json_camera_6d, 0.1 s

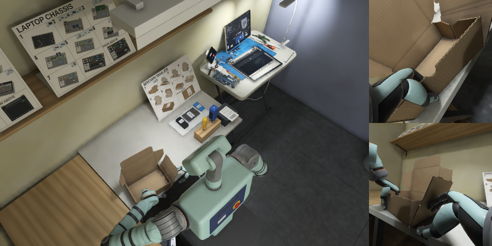R -46 325 1686, -72 66 22, -68 -73 -3, 45, tips 12 10 105, 17 66 105, 4 69 105. L -207 436 1639, 5 66 75, 54 61 -58, 0, tips 13 -31 104, 17 -40 104, 2 -41 102. Base. Camera 1597, 1 -59 -81
{"right": {"position": [-0.046, 0.325, 1.686], "rotation": [-0.139, 0.175, -0.975, -0.685, -0.728, -0.033], "gripper": 0.045, "thumb": [0.012, 0.010, 0.105], "index": [0.017, 0.066, 0.105], "middle": [0.004, 0.069, 0.105]}, "left": {"position": [-0.207, 0.436, 1.639], "rotation": [0.840, -0.437, 0.321, 0.540, 0.614, -0.576], "gripper": 0.000, "thumb": [0.013, -0.031, 0.104], "index": [0.017, -0.040, 0.104], "middle": [0.002, -0.041, 0.102]}, "base": [0.000, 0.000, 0.000]}

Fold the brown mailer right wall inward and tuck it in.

{"right": {"position": [-0.054, 0.316, 1.681], "rotation": [-0.004, 0.359, -0.933, -0.733, -0.636, -0.241], "gripper": 0.047, "thumb": [0.013, 0.010, 0.105], "index": [0.018, 0.070, 0.105], "middle": [0.004, 0.069, 0.105]}, "left": {"position": [-0.205, 0.443, 1.646], "rotation": [0.841, -0.435, 0.322, 0.538, 0.607, -0.585], "gripper": 0.000, "thumb": [0.019, -0.072, 0.077], "index": [0.015, -0.016, 0.088], "middle": [0.005, -0.033, 0.098]}, "base": [0.000, 0.000, 0.000]}
